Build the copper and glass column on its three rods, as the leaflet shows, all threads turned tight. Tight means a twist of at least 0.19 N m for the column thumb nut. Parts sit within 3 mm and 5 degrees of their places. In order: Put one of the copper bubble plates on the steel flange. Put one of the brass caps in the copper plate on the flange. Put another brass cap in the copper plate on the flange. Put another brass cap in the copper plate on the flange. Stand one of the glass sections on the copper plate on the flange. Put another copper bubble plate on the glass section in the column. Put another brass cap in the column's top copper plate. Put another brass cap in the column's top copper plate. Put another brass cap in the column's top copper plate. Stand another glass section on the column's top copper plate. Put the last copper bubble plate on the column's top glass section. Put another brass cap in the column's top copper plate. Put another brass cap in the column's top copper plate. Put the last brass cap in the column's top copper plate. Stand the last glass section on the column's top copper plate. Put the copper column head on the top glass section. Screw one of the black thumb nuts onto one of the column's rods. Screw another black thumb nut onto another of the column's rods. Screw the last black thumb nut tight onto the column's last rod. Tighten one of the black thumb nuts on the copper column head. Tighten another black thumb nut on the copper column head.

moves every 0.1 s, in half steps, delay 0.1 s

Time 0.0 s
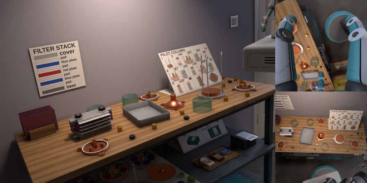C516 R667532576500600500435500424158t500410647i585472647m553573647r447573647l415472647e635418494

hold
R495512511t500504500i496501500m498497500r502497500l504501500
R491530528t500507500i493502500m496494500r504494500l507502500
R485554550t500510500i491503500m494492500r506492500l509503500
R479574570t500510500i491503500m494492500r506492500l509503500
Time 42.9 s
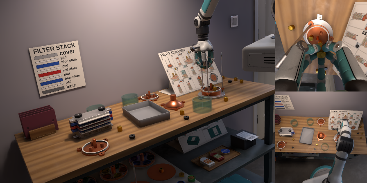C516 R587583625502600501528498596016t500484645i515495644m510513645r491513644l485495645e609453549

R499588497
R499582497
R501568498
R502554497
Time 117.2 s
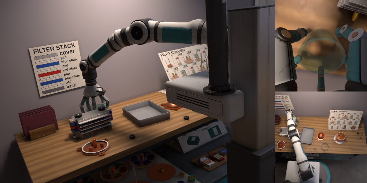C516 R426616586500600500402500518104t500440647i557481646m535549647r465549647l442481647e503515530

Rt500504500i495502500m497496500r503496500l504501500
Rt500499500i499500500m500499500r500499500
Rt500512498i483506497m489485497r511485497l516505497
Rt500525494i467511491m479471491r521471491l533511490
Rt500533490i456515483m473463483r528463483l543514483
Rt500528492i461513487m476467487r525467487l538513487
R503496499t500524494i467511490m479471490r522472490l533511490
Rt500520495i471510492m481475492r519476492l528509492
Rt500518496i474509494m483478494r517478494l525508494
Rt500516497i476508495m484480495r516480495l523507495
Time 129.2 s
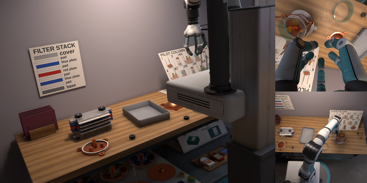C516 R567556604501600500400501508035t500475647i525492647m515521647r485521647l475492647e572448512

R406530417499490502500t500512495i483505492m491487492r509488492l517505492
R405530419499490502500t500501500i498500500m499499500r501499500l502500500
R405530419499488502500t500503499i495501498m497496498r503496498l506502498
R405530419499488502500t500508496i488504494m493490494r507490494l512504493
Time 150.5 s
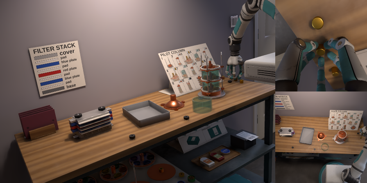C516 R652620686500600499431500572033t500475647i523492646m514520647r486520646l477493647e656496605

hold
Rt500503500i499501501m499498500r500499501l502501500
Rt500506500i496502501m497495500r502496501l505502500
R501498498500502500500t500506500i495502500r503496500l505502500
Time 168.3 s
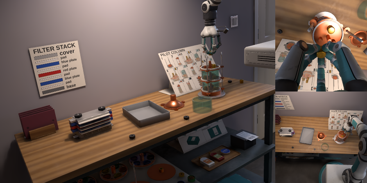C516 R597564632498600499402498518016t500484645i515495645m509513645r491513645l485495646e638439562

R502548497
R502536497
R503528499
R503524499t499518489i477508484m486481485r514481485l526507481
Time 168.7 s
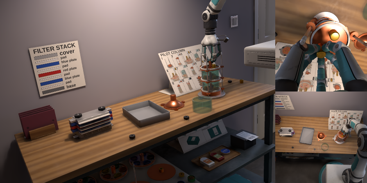C516 R597575632498600499402498518016t500484645i515495645m509513645r491513645l485495646e635443567

R503522499
hold
R503502499
hold
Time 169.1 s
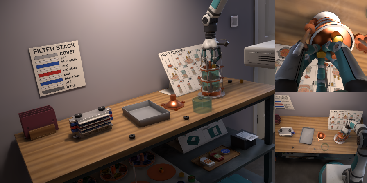C516 R597579632497600499402498518016t500484645i515495645m510513645r491513645l485495646e634444570

hold
Rt500509495i488504493m492490493r507490493l514503492
Rt500499500i499500500m500499500r500499500l501500500
Ri501500500m500501500r500501500l499500500
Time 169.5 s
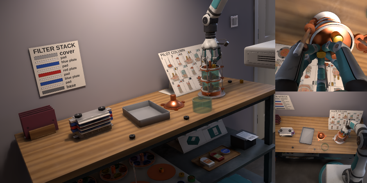C516 R597579632497600499402498518016t500483645i516494645m510513645r491513645l484495646e634445570

Rm500501500r500501500
R502498497t500500499l500500499
R502496497i501500499m501501499r500501499
R503490499t500497499i504499499m502503499r498503499l497499499
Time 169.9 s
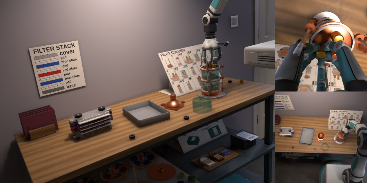C516 R597579632497600499402498518020t500481645i517494645m511514646r490515646l482494646e634444570

R503482499t500497500i504499500
R503464499t500498500
R503446499t500499501i502500501m502502501r498502501l497499501
R504418500t500498501i502500501m502502501
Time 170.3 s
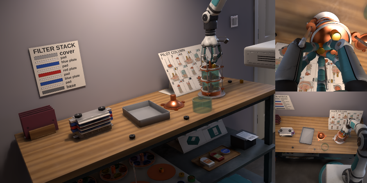C516 R597574632498600499402498518026t500479645i520493645m513517645r488517645l480494645e635443568

R513404506500504500500t500498501i502500501m501502501r498502501l498499501
R543434526500516500500t500498501m501502501r499501501
R575484546498530499500i502499501r499501501
R591530559498536499500
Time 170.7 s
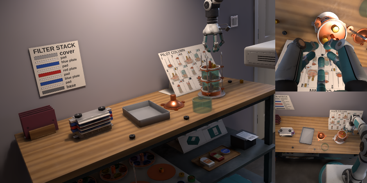C516 R603559635498600500404498526031t500476646i522493646m514519646r486519646l478493646e641437561

R593556558498538499500l499500500
R593564555501538498500
R593562555501536498500
R593562555501536498500
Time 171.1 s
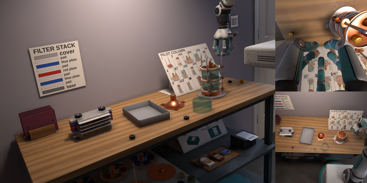C516 R623571648498600499415499552032t500476646i523492647m514519646r486520646l477493646e645442571

R592562557501536498500
R590562556502536497500
R591562554502536497500
R586560551501536498500
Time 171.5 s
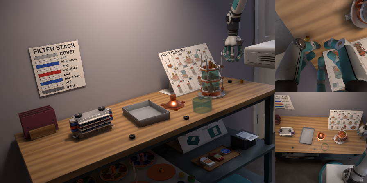C516 R642584661499600499432500573032t500476646i523492647m514519646r486520646l477493646e651452585

R576556544503532499500
R550548530503520499500
R525538514501510498500
R508522503
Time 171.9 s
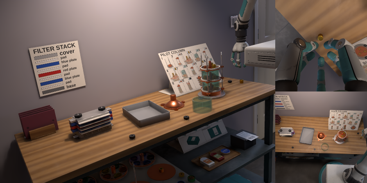C516 R656596669499600500447500585032t500476646i523492647m514519646r486520646l477493646e658463595

R501506498
hold
hold
hold
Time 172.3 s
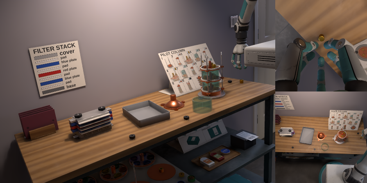C516 R656598669500600500448500585032t500476646i523492647m514519646r486520646l477493646e658465596

hold
hold
R498498496
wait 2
R500496500
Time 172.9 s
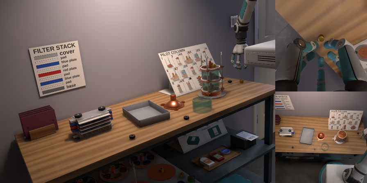C516 R656598669500600500448500585032t500476646i523492647m514519646r486520646l477493646e658465596

hold
R501508498
R501528498
R501548498
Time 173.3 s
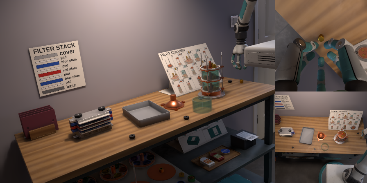C516 R656600669500600500448500585032t500476646i523492647m514519646r486520646l477493646e658465596

R499562497
R499566497
R499560497
R501550498
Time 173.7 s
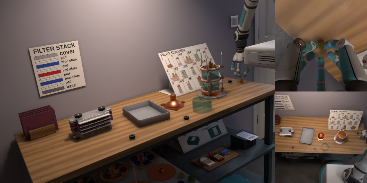C516 R656613669500600500448500585032t500476646i523492647m514519646r486520646l477493646e658473601

R501538498
R501524498
R499510497
hold
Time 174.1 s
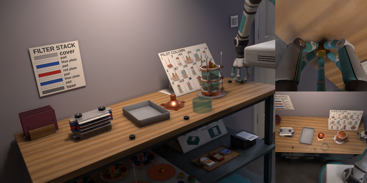C516 R656621669500600500448500585032t500476646i523492647m514519646r486520646l477493646e658479604

hold
hold
Rt500503500i497501500m498498500r502498500l503501500
Rt500505500i495502500m498497500r502496500l504501500
Rm497497500r502496500l504501500
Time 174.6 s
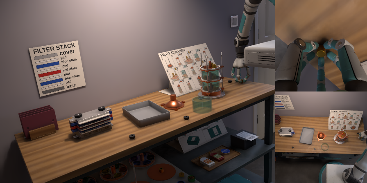C516 R656621669500600500448500585030t500478646i522493647m514519646r487519646l478493646e658479604

Rt500505500i495502500m497496500r503496500l504501500
R501498498500502500500r503497500l504501500
Rt500503499i495502498m498496498r503496498l504501498
Rt500509495i486505492m492489493r508488492l513504493
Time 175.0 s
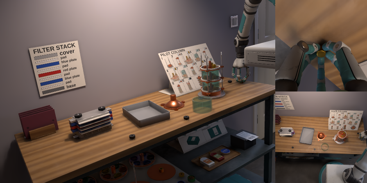C516 R656621669500600500448500586020t500482647i517494647m511515647r489515647l482494647e658479604

R499494497t500515491i479507486m487483487r513482486l520507487
R499472497t500513492i481506488m489485489r511484488l518506489
R496448495i482506489r511485489l517505490
R482422488502504501500i482506488r511484488l517505489
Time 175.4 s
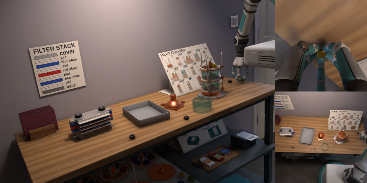C516 R656617669500600500448500586016t500484645i515495646m510513645r490514645l484495645e658478604

R466406478500510500500t500513492i481506487m488485488l518506488
R448402466500518500500t500514492r512483488
R434408455500524500500
R426410449500526500500t500514491i480507486m488484487r512482486l520506487
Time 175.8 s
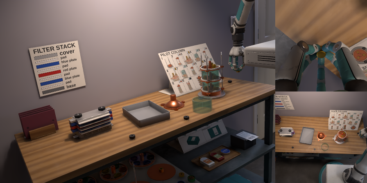C516 R647598664500600501457499590016t500484645i515495645m510513645r490514645l485495645e655463595

R424410451498526499500
R424410451497526501500
R426410449499526502500t500515491i479507486m487483487r513482486
R426410449500526500500t500516490i478507485m486482486r514481485l522506486
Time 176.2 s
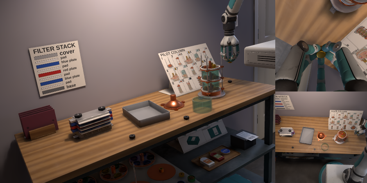C516 R631579653500600500476500597016t500484645i515495645m510513645r490513645l485495645e648449581

R423412450500526500500m486482485r514480484l522507485
R421418449499528502500
R416424446499530502500
R409438441499532502500
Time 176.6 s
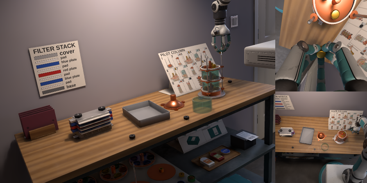C516 R614561642500600501496499600016t500484645i515495645m510513645r490513645l485495645e644440566

R404452438499534502500
R406472439497534501500
R414488445499530502500
R441508459499522502500
